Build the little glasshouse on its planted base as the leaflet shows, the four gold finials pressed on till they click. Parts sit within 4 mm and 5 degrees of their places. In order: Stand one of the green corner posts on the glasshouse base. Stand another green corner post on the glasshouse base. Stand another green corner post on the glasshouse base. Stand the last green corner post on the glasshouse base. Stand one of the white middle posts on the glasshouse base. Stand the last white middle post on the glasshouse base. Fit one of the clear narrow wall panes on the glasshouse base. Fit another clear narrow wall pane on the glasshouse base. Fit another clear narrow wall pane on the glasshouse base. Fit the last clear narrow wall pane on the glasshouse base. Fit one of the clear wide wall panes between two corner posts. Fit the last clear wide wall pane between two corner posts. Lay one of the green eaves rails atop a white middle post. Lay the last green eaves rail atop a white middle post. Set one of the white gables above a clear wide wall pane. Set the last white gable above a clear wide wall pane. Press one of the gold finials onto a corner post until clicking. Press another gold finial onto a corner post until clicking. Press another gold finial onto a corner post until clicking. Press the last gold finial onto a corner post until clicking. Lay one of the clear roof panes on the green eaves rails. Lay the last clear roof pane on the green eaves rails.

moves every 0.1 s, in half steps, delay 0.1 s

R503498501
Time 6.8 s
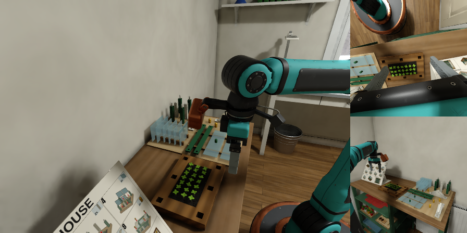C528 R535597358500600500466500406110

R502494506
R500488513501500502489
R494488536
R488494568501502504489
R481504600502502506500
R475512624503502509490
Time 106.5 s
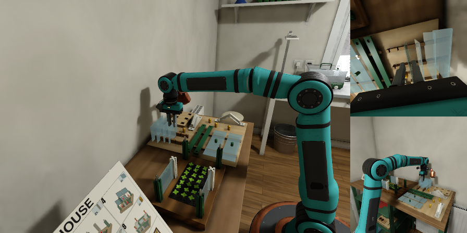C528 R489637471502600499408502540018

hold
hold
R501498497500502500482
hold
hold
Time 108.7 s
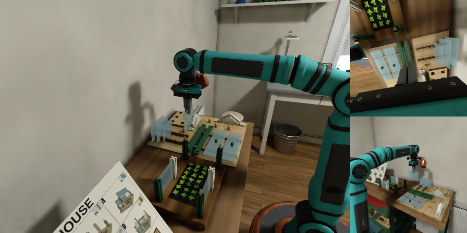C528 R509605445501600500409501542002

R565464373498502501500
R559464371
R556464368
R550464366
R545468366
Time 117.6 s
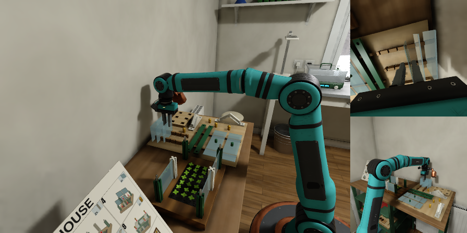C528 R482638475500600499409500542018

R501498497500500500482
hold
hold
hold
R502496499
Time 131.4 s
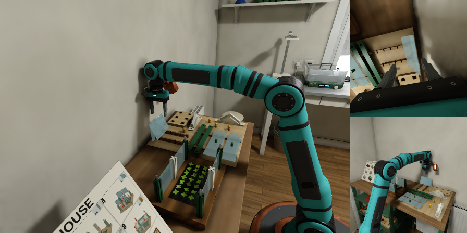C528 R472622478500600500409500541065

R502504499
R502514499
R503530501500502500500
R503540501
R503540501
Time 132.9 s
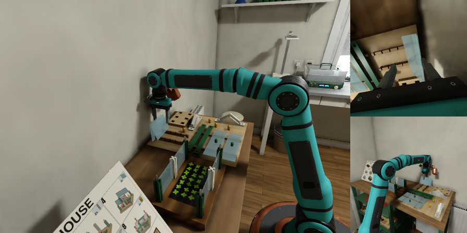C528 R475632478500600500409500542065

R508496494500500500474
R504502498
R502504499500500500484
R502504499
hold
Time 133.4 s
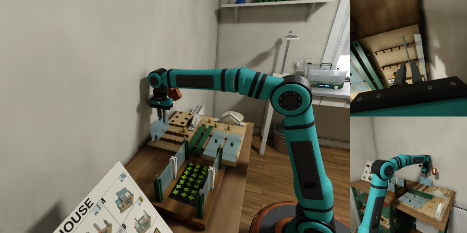C528 R476632477500600500409500542014

R501502497500500500485
hold
hold
hold
R502486499
R503468497
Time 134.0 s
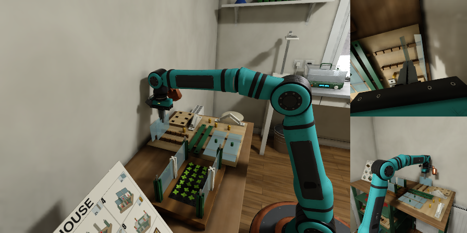C528 R476633477500600500409500542002

R504436485501496502500
R507410468501490502500
R510404436500476500500
R515416406500464500500
R519434382500454500500
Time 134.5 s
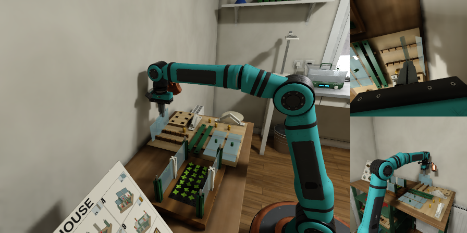C528 R477621473500600500407500538002

R524448371500452500500
R522456368500450500500
R521460368500450500500
R522462366498448500500
R523462367498450500500
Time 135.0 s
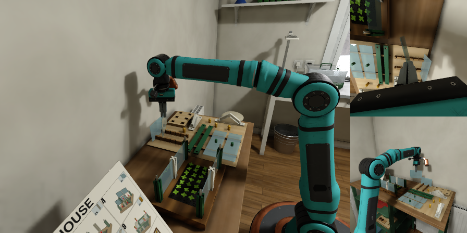C528 R480610448500600500400500505002

R523460368498450500500
R523460368500450500500
R522460368500450502500
R524460368500448502500
R523460369497450501500
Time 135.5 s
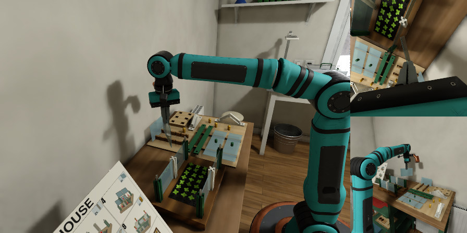C528 R484603421500600501405500469002

R523462369498450499500
R522462368498450499500
R524462368500450500500
R524462369499450502500
R524462371499450502500
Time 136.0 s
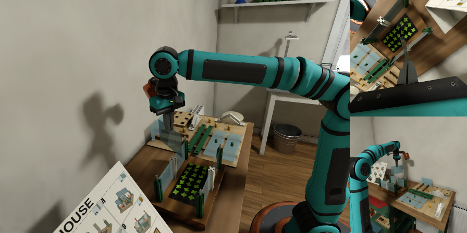C528 R489595394500600500422500437002

R524464370497450500500
R522474372497450500500
R520506388497456500500
R516538411500466500500
R511556444500478500500
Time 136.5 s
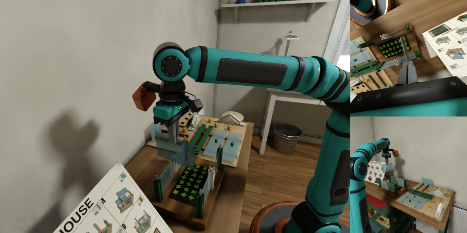C528 R493590368499600500448500414002

R505552472
R503532492
hold
hold
hold
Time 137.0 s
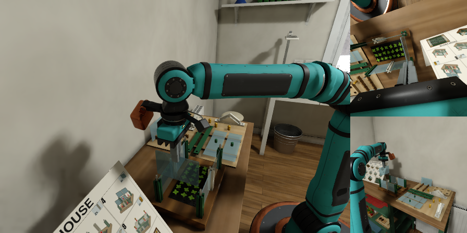C528 R494599361500600500457500410002

hold
hold
R504496505
hold
hold
R504498503
R504498503
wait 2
R503506501
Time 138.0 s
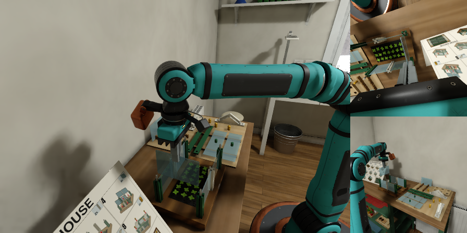C528 R494599361500600500457500410002

R502518499499498498500
R502532499
R502540499
R503546501
R503550501
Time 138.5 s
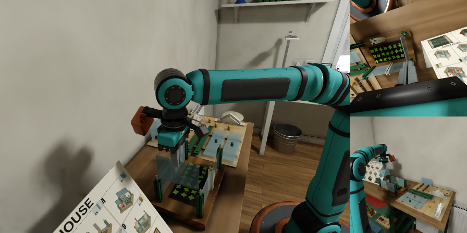C528 R494604361501600500458500409002

R503558501
R503570501
R503578501
R503584501
R503580501
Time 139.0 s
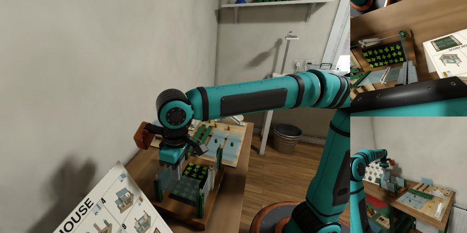C528 R494618361501600500458500409002

R503570501
R503550501
R503530501
hold
hold
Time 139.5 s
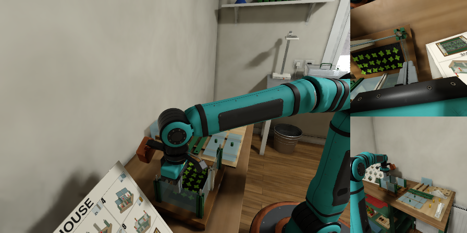C528 R494631361501600500458500409002

R503498501
hold
hold
R503498501500500500513
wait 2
R503498501
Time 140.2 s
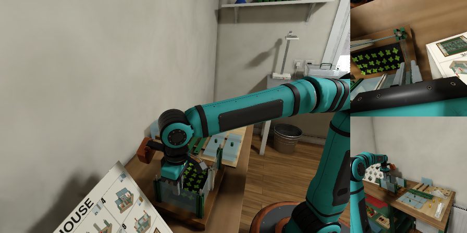C528 R494631361501600500458500409015

R503490501
R503478501
R503456505501502502500
R500434513501504502500
R495432537501514502503
R487448570501526502500
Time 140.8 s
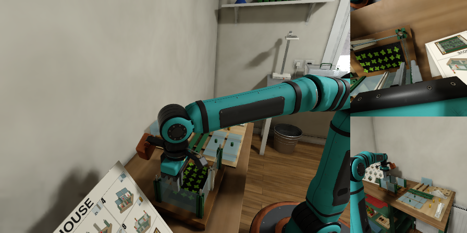C528 R494627361500600500457500410015

R480474604502538504500
R475490625501546506500
R475498634501550506504
R474500635502550506500
R473500635501550507500
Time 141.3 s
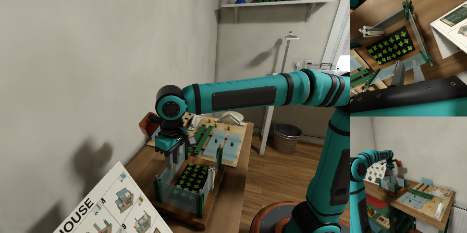C528 R490620380497600501436499423022

R474500636501550507500
R473500636502550507503
R473502635502550507500
R474502636500550507500
R474502634501550507500
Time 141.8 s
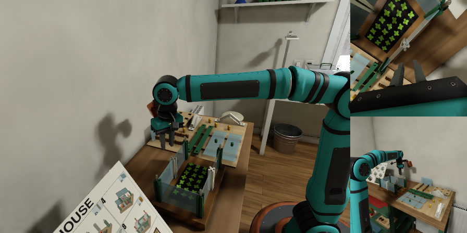C528 R484620408494600502413496450025

R473500635500550509500
R473502635499550508500
R473500636500550508503
R473500635498550508500
R473500633499548508500
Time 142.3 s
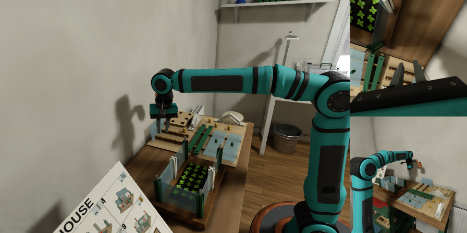C528 R478621435490599504402490483028

R472502632497548508500
R473500634498548510500
R474502634497550510500
R475500630497548508500
R475502621496546509500
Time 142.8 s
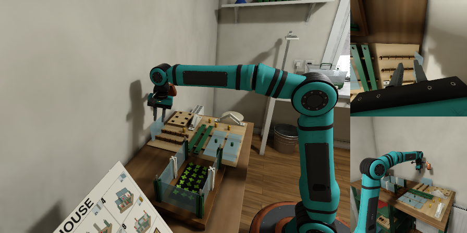C528 R472621463485599506403485518028

R479508599498536507500
R488516565499524504500
R496518532501512502500
R500512511
hold
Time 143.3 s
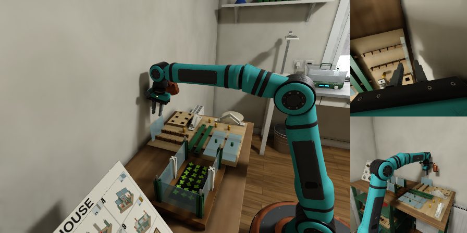C528 R468624481483598507411481541028

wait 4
R501498497
R500498496
hold
hold
hold
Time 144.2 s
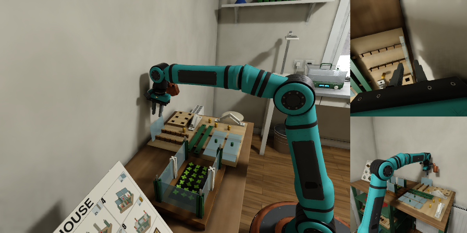C528 R468625482483598508411481541028

hold
R501506497
R501518497
R501538497
R501552497
R503554497497500499500
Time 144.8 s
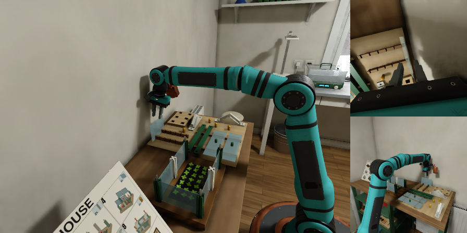C528 R468628481483598508411481541028

R501548497
R501536497
R501526497
hold
hold
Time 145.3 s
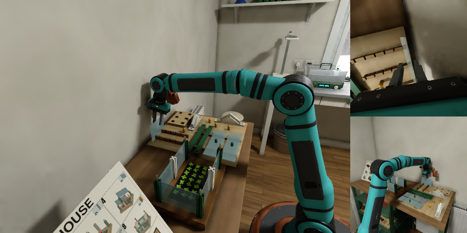C528 R468638481483598507411482541028

hold
R502498499502500499497
hold
R502498499500500500497
hold
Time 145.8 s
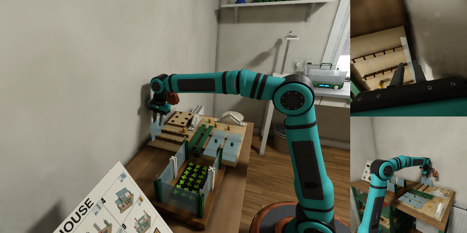C528 R468638481484598507411482541025

R502498499500500500497
hold
R501498497500500500497
hold
R501496497501500502497
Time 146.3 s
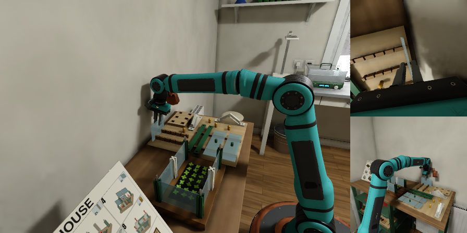C528 R468638481484598507411482541016

hold
R502496499500500500497
R502498499500500500500
R502498499500500500497
hold
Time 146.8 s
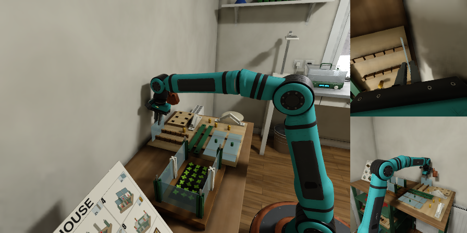C528 R468638481483598507411482541005

R501496497500500500497
hold
hold
R499488498
R500480500
